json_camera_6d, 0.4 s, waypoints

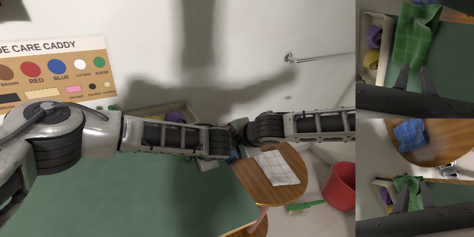R 173 86 592, -20 30 93, 26 94 -24, 24. L 52 111 561, -14 28 95, 31 92 -22, 24. Base. Head -10 37. Camera 1265, 0 -80 -60
{"right": {"position": [0.173, 0.086, 0.592], "rotation": [0.945, -0.195, 0.262, 0.259, 0.935, -0.241], "gripper": 0.024}, "left": {"position": [0.052, 0.111, 0.561], "rotation": [0.941, -0.265, 0.213, 0.310, 0.924, -0.223], "gripper": 0.024}, "base": [0.000, 0.000, 0.000], "head": [-0.175, 0.647]}

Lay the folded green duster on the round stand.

{"right": {"position": [0.178, 0.075, 0.574], "rotation": [0.945, -0.195, 0.263, 0.261, 0.934, -0.245], "gripper": 0.024}, "left": {"position": [0.054, 0.101, 0.542], "rotation": [0.940, -0.266, 0.212, 0.313, 0.922, -0.229], "gripper": 0.024}, "base": [0.000, 0.000, 0.000], "head": [-0.175, 0.647]}
